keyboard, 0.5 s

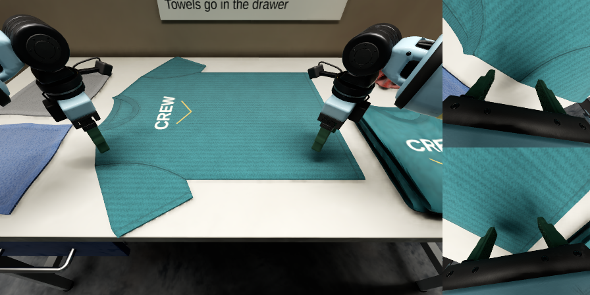R 255 361 362, 0 100 0, 67 0 74, 78. L -292 343 344, 0 100 -1, 67 -1 -75, 78. Base. Head 0 48. Camera 1211, 0 74 67, 100 0 0

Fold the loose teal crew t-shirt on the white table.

R> d28 f5 w7 q20 x12 L> a2 f12 w17 e20 x12
